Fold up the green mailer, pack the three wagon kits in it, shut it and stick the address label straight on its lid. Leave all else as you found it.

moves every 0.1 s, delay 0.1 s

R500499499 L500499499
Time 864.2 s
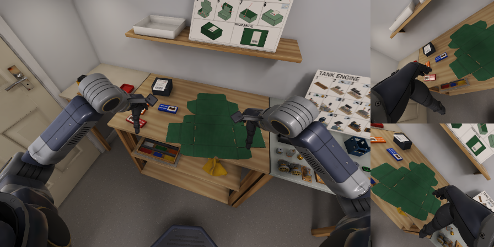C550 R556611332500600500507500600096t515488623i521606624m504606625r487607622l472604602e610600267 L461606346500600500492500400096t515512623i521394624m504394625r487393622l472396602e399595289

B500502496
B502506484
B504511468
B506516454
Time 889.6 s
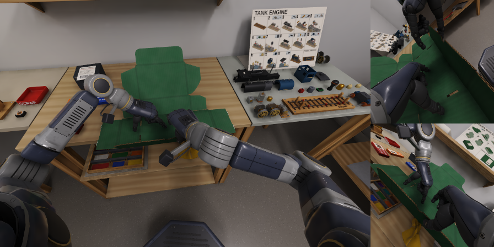C550 R492604331482593532456463582034t515512625i515578626m506543575r490540566l479539560e583602293 L467620345500600501401500486073t513512622i515393623m507456574r490460566l479461559e397594287

R495505529490500494500 Lt510499500
R495509527490500494500 Lt511499500i504507502
R495512524490500495500 Lt506498500i503509503
R496512520492500496500t500509499 Lt507499500i503510503
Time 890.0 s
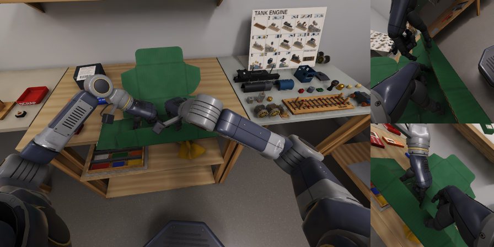C550 R490606342491598517454481587031t514515625i515578626m506543575r490540566l479539560e578595300 L467620345500600501401500486073t514512622i515392623m507456574r490460566l479461559e396594287

R498508512496500497500 Lt505498500i503512504
Lt501498500i504514504
R500503503 Lt506498501i504516505
hold
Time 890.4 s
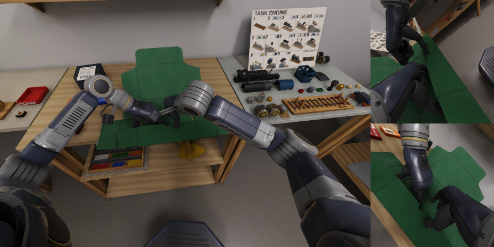C550 R490609347495600509453490588033t515513625i515578626m506543575r490540566l479539560e574593303 L467620345501600501401501486072t512512621i515393623m507456574r490460566l479461559e396595287

Rt499512499 Lt507497501
Lt507497501
Rt499513499 Lt507496501
R501500498t499507499i500506500
R504491485502497501500t499497500i500514500e509499498 Lt507496502
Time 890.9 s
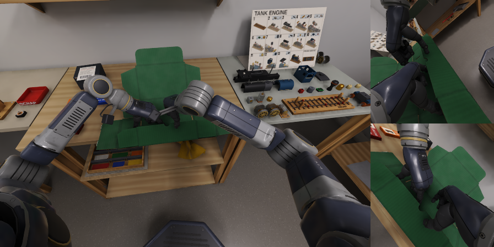C550 R490609347495600508453490588033t515513625i515578626m506543575r490540566l479539560e574592303 L467620345501600501401501486072t512513621i515394624m507456574r490460566l479461559e396595287

R508483472503494502500t499486501i500522499e515499496 Li504514504
R514483464500491500500t500475499i501518499
R521486465498489498500t500476497i501513498
R531488472497486497500i501506499
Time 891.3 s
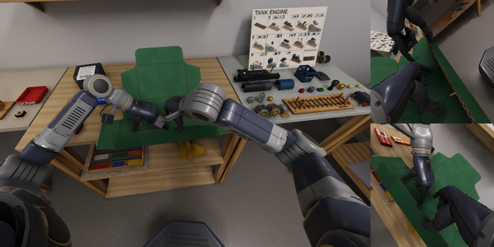C550 R493603337493599510446488584055t514501625i515599625m506543575r490540566l479539560e579592301 L467619345501600501401501486072t512513622i515394624m507456574r490460566l479461559e396595287

R539490478495484496500t501494499
R543491482495483495500
R542493484496482496500e532499478
R540496486497482497500
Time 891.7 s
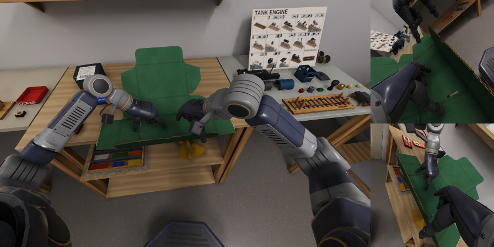C550 R508598327497600503429496570073t515487623i516605624m506543575r490540566l479539560e591592294 L467619345501600501401501486072t512513622i515395624m507456574r490460566l479461559e396595286

R537500489498482498500
R533504491499482499500
R531506493499482499500
R531507494499482499500
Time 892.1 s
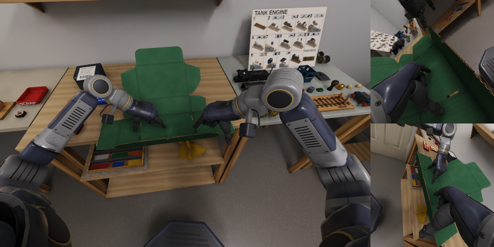C550 R524598322499600500413499548072t515487623i516605624m506543575r490540566l479539560e602596283 L467620345501600501401501486072t512513622i515395624m507456574r490460566l479461559e396595286

R530507494500482499500
R529508495500482500500
R527512496500482500500
R521522500500483499500
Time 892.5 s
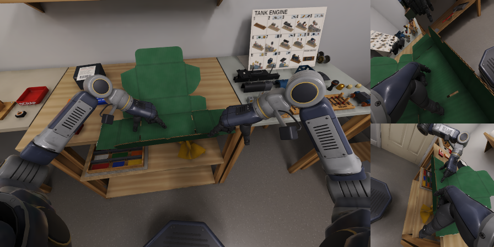C550 R538602319500600500403500523072t515487623i516605624m506543575r490540566l479539560e606599275 L467620345501600501401501486072t512513622i515395624m507456574r490460566l479461559e396595286

R514526502500486499500e500507491
R506516502500492500500
hold
R499500499
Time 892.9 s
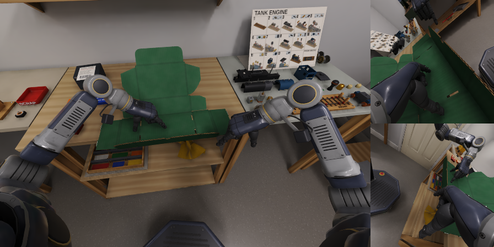C550 R545610319499600500400499504072t515487623i516605624m506543575r490540566l479539560e606603270 L467620345501600501401501486072t512513622i515395624m507456574r490460566l479461559e396595286

R499500499
hold
hold
hold
R495506516500505499500 L497510501
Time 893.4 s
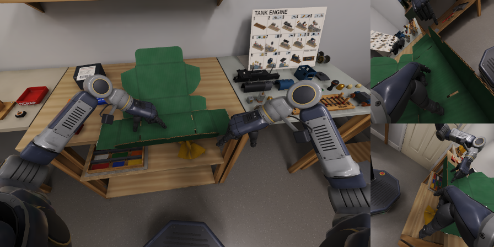C550 R545610319500600500400500503072t515487623i516605624m506543575r490540566l479539560e606603270 L467620345501600501401501486072t512513622i515395624m507456574r490460566l479461559e396595286

R491511531500509499500 L497510506i503514503
R491510535500506500500 L497510505
R491504532 Lt502495501
R487499529 Lt499495501
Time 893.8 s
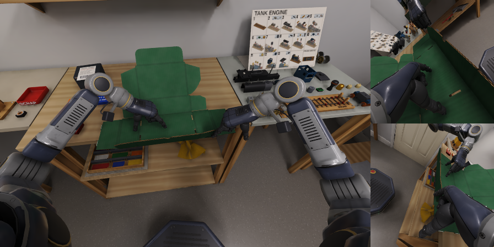C550 R542614330500600499401500511072t515487623i516605624m506543575r490540566l479539560e603602276 L467620347502600500401502486072t517513622i520395624m507456574r490460566l479461559e397594288

R482496525i499501499 Lt502495501
R477495519e490487521 Lt501495501
R473496513 Lt500495502i498514503
R471499505i499503499 Lt499495502i497514503
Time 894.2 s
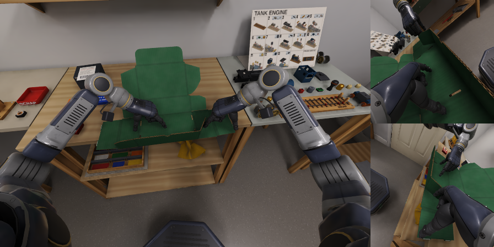C550 R534613341500600499401500511071t515487623i516604624m506543575r490540566l479539560e599597285 L467620347502600500401502487072t518513621i520395624m507456574r490460566l479461559e397594288

R470501497i499503499 Lt497495502
R472503489i499503499 Lt501495502i496513503
R477506484i499503499
R483507480 Li495514503
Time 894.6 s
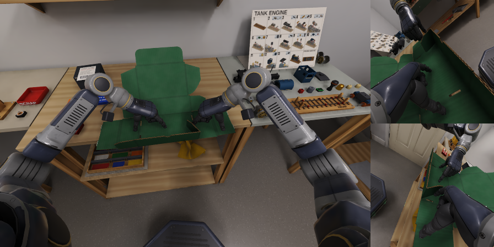C550 R522613339500600500401500511072t515487623i514605623m506543575r490540566l479539560e594597290 L467620346502600500401502487072t517513621i519395624m507456574r490460566l479461559e397594288

R488506480
R494503487i501500499e502503496 Lt497495501i495514502
R499499497i502500500 Lt502495501i495514502
R506488510i502499500 Lt501495501
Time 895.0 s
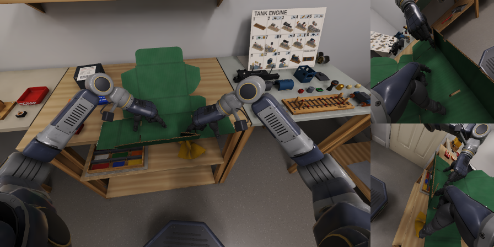C550 R518615333500600500401500512072t515487623i514606623m506543575r490540566l479539560e594600288 L467620346502600500401502487072t516513621i517396624m507456574r490460566l479461559e397594289

R513477518i502498501 Lt500495502i495514503
R521472516i501495502 Lt498495502
R527473513500501500500i500498501 Lt502495502
R531477518500503500500i500501500
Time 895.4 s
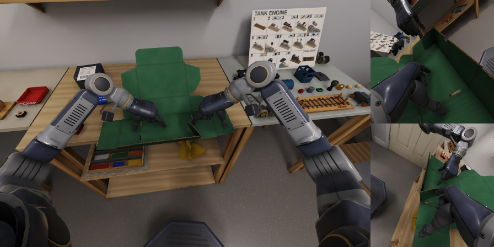C550 R525605339500600500401500512071t515487623i516604624m506543575r490540566l479539560e595594291 L467620346502600500401502488072t516513621i514396624m507456574r490460566l479461559e397594288

R531483526500505500500
R529495533499508499500e506485504 Lt501495501
R526506538500510499500e503489504 Lt497495501i498513502
R522514540500512500500e499495504 Lt502495502
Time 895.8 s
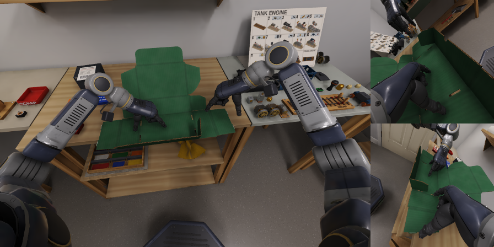C550 R538600351500600499402500521072t515487623i516605624m506543575r490540566l479539560e598587292 L467620346502600500401502488071t517513621i514396624m507456574r490460566l479461559e397594289

R517518541500513500500
R509519542501512499500 Lt502495502i499513503
R501518544501512499500 Lt501495502
R493518544501512500500 Lt500495502
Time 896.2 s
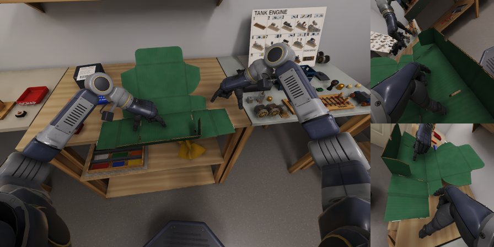C550 R545607369500600499408500539072t515487623i516605624m506543575r490540566l479539560e596585295 L467619346502600500401502487072t517513621i514397624m507456574r490460566l479461559e397594288

R488517540501510500500 Lt502495502
R491510525501506499500 Lt501495501
R496503509
Lt500495501
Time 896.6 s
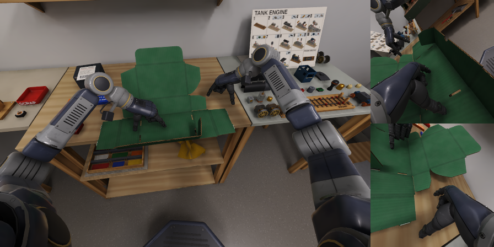C550 R542613382500600499413501549072t515487623i516605624m506543575r490540566l479539560e587582302 L467619346502600500401501487072t518513622i515396624m507456574r490460566l479461559e397594288

Lt501495502
Lt500495502
Lt497495502
R498501501 Lt501495501
Lt501495501i499512503
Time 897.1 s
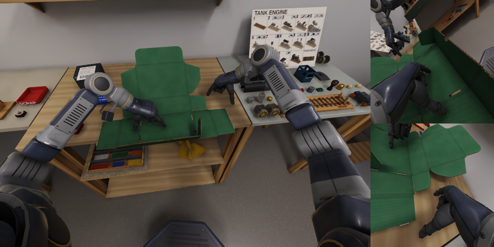C550 R542613382500600500413500549072t515487623i516605624m506543575r490540566l479539560e587583302 L467619346502600500401502487072t517513622i515396624m507456574r490460566l479461559e397594288

Lt498495501
R499500500 Lt501495502
R499500500
hold
Lt499495501
R494501499
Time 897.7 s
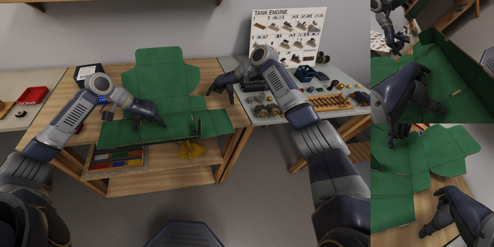C550 R542613383500600500413500549072t515487623i516605624m506543575r490540566l479539560e587583302 L467619346501600500401502487071t517513622i515397624m507456574r490460566l479461559e397594288

R480502494e498502500 Lt501495501
R471503488e498505499
R481503480e506511492 Lt501495502
R495502473 Lt499495502
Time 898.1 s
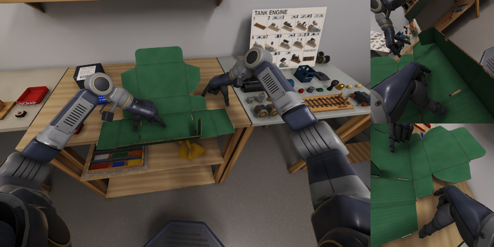C550 R536614381500600500413500549072t515487623i516605624m506543575r490540566l479539560e586584302 L467619346502600500401502487071t517513621i515396624m507456574r490460566l479461559e397594288

R500501470 Lt497495501
R497498471 Lt501496501
R492492475
R486489478 Lt501496502
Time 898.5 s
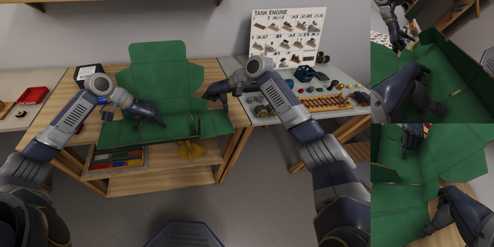C550 R533613369500600501413500550072t515487623i514605623m506543575r490540566l479539560e592590296 L467619346502600500401502487071t517513621i515397624m507456574r490460566l479461559e397594288

R480490483 Lt499495502
R476493487e495497505 Lt499495502
R472498491e492497507 Lt497495501i499512502
R472502496e489498508 Lt501495501
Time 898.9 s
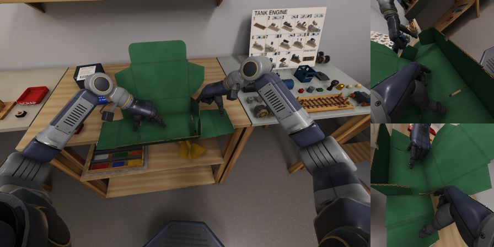C550 R526610361500600500413500550072t515487623i515605624m506543575r490540566l479539560e592590296 L467619346502600500401502487071t517513621i515397624m507456574r490460566l479461559e397594288

R472507502i502502499
R476511507i502501499
R481514510i501501500 Lt500495502
R487513510i501499500 Lt497495502
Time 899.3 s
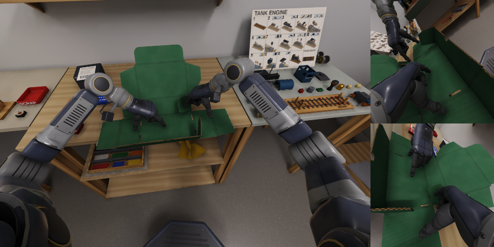C550 R514612361500600500413500549071t515487623i516603624m506543575r490540566l479539560e586590299 L467620347502600500401502487071t517513621i515396624m507456574r490460566l479461559e397594288

R493507506i500498501 Lt502496502
R501499502i500497501 Li500513503
R511483500i500497501 Lt501495502
R520469501i499496501 L497505500
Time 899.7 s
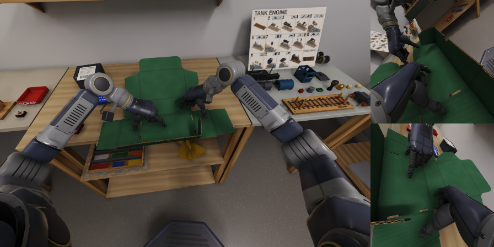C550 R510615364500600500413500549070t515487623i516601625m506543575r490540566l479539560e583590301 L467619347502600500401502487072t517513621i515396624m507456574r490460566l479461559e397594288

R526467506i499496501 L497490498t496495501
R529471506500497500500i499504499e512481502 L496473496500498502500t501496501e494484505
R529474495500490500500i500507498 L493462491500496501500t499501500i500499500e490480502
R528475484500485500500i500508498 L485463485500493500500t497503500i500489498e487485493
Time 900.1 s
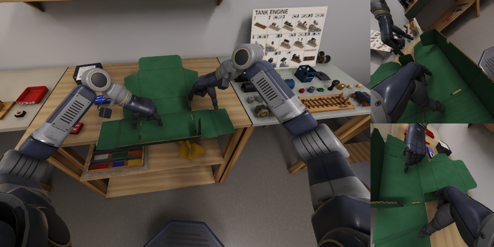C550 R521602365500600500412500548068t515487623i515598626m506543575r490540566l479539560e588584300 L466614345500600500401500486061t516508623i515408627m507456574r490460566l479461559e396591288

R524478479500482500500 L473475478500489500500t497503500i500487497e482496477
R513483480500482500500 L463486473500485500500t500503500e480503464
R491490483499483500500 L460491472500484500500t501502500i500496499e482506458
R471496485499485500500 L459492472500484500500e485506456
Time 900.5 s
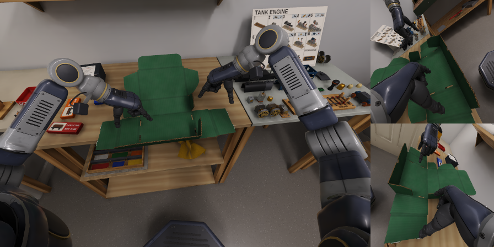C550 R530593359500600500404500528072t515487623i515606624m506543575r490540566l479539560e593580299 L457603339500600500404500473069t514511623i515397625m507456574r490460566l479461559e388588279

R458502488499487500500 L459492473500484500500
R452505489500488500500 L460492472499484500500
R450505489500488500500 L460492472499484500500
R451507489500488500500 L465494469499486501500
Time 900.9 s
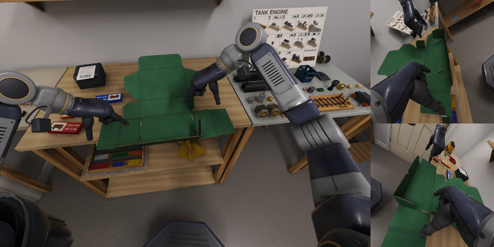C550 R514593353500600499400500504072t515487623i515606624m506543575r490540566l479539560e584578304 L437599326500600500415500447072t515513623i515394624m507456574r490460566l479461559e383591259

R454512490500489500500e470498510 L480499463500494501500e503508461
R462520491500491501500 L497505459500503500500e508512465
R478532495501495501500 L513511460499511500500e511515475
R493543498 L521517469499516501500
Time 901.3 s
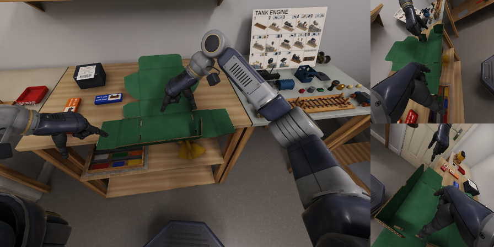C550 R494598349500600499401500487072t515487623i515606624m506543575r490540566l479539560e571578309 L427599311500600500421500439072t515513623i515394624m507456574r490460566l479461559e385596242

R500547499 L520526488500517501500
R501541499 L515529502500514500500
R500523499 L508518503499508500500
R501506498500500500500
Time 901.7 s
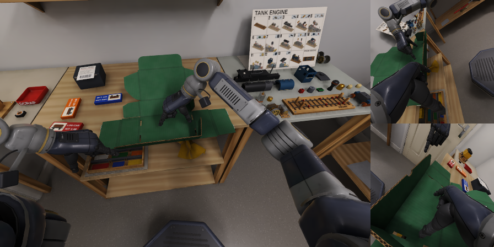C550 R492617349500600500401500486072t515487623i515606624m506543575r490540566l479539560e570589306 L435609304500600500409500459072t515513623i515394624m507456574r490460566l479461559e390604239

R501499498
hold
R501502499t500501500 L500501504
R501508499 L498507518
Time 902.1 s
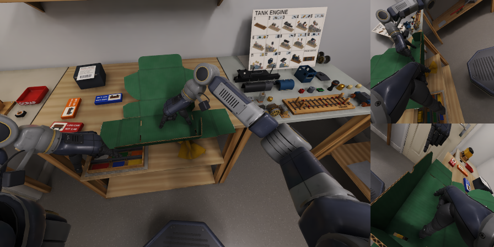C550 R492619349500600500401500486073t515487623i515606624m506543575r490540566l479539560e570589305 L435610304499600500408499461072t515513623i515394624m507456574r490460566l479461559e390605239

R501512500 L498511529
R500512505 L498508532e494494523
R500512508t500503501i500499500 L500502532e493491524
Rt498504501 L504497531e494490527
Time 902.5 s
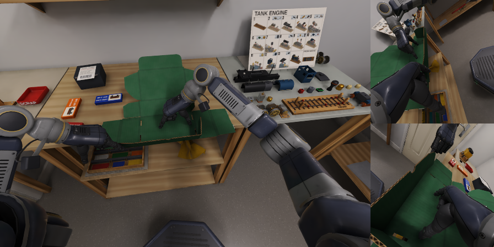C550 R491619350500600500401500486075t517485622i516606624m506543575r490540566l479539560e569590306 L434614315499600499408499461072t515513623i515394624m507456574r490460566l479461559e389604248

Rt496505502 L510494528e495490528
Rt495506502 L517493524e497491527
Rt494507502i497498501 L523495519e500494524
L528498512i500497499e503497521
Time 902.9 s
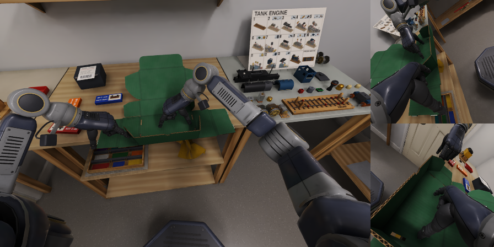C550 R491619351499600500401499486075t519485622i517606623m506543575r490540566l479539560e569589307 L438612327499600499408499461071t515513623i516396624m507456574r490460566l479461559e387599260

Rt493508501 L530502505e504501514
Rt493508501i497498500 L529505498e505505508
Rt492508502 L525507492i500497499e506508502
Rt492509502i497497500 L521508486500500499500e505510496
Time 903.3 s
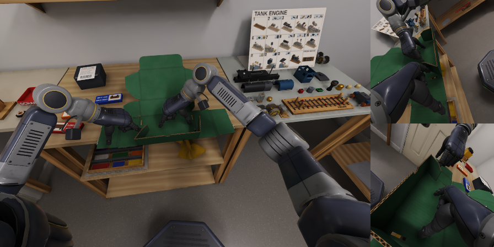C550 R491620351500600500401500486075t518485622i516607623m506543575r490540566l479539560e569589307 L450612329499600500408499460072t515513623i515395624m507456574r490460566l479461559e389599267

Rt491509501 L515507486
Ri497496501 L508504492
Rt491508501i497494502 L500497500
Rt490507500i497492502 L489485507
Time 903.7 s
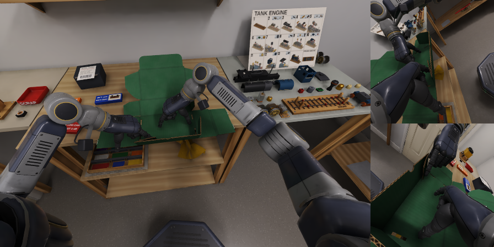C550 R491619351500600500401500486074t517486622i515607623m506543575r490540566l479539560e569589307 L457615324500600500408500460073t515513623i515393623m507456574r490460566l479461559e390602266

Rt490507500i497489503 L479474510i501500500
Ri498488503 L473471506i501501500
Ri499487504 L470473504500499500500
Ri500486503 L465479510500497500500i500501500e490482497
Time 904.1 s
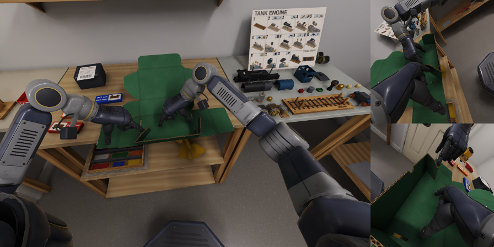C550 R491619351500600500401500486074t514486621i514607623m506543575r490540566l479539560e569589307 L449605327500600500408500460073t515513623i515393623m507456574r490460566l479461559e387596267

Ri500486503 L462487519500495500500e492484499
Rt498507502i500486503 L462498527500492500500e495491500
Rt497507502 L465508531500489501500
Rt503507502 L467515532500488501500
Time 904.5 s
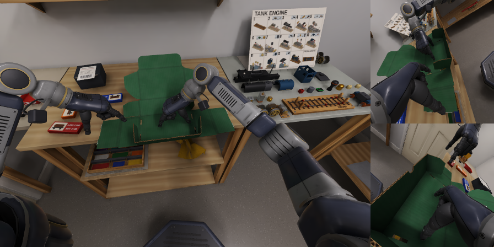C550 R491619351498600500401498486074t512485621i514605623m506543575r490540566l479539560e569590306 L435599333500600500411500455072t515513623i516394623m507456574r490460566l479461559e384591267

Rt500507502i500487504 L471518534500487501500
Rt504507502 L479519538500487500500
Ri500486503 L487518542500488500500e505497517
Rt498507502i500487503 L494518545501489501500e506495522
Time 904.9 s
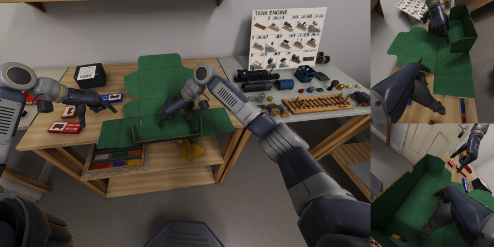C550 R491619351498600500401498485074t514485621i515604624m506543575r490540566l479539560e569590306 L422606347500600499421500439072t515513623i516394623m507456574r490460566l479461559e385591270

Rt498507502i500488503 L499515540501490501500
Rt502507502 L502508523
Rt498507502
Rt499507502i500487503
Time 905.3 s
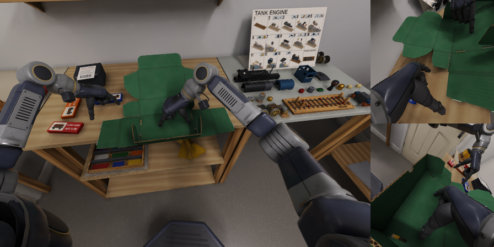C550 R491619351498600500401498485073t515485621i515604624m506543575r490540566l479539560e569589306 L419613365500600499431500428072t515513623i516394623m507456574r490460566l479461559e388589278

Rt498507502
hold
Rt500506502
Rt498507502 L501500501
hold
Rt502506503 L501500501
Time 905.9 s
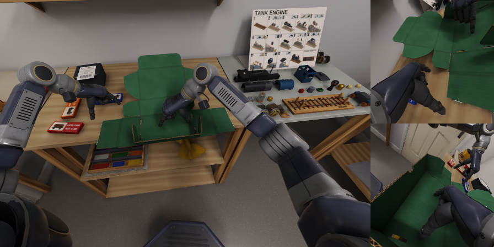C550 R491619351498600500401498485073t514486620i515604624m506543575r490540566l479539560e569590306 L420613365500600500431500428072t515513623i516394623m507456574r490460566l479461559e388589278

Rt502506502
Rt500507502i501487503
R504512501t500507502 L501500500
Rt497507502 L502500500
Rt498507502 L515501504
Rt502506502 L530503508
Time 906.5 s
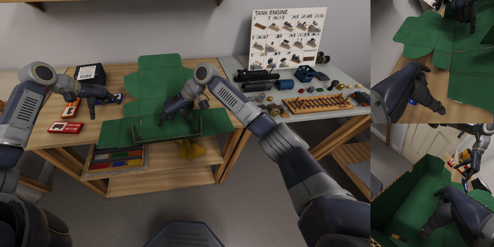C550 R491619351498600500401498486073t515486621i515604624m506543575r490540566l479539560e569590306 L420613365500600500431500428072t515513623i516394623m507456574r490460566l479461559e388589278

Rt498507502 L529505498
Rt499507502i500487503 L517505482
Rt498507502 L509503472e495509479
L511502469i504503502
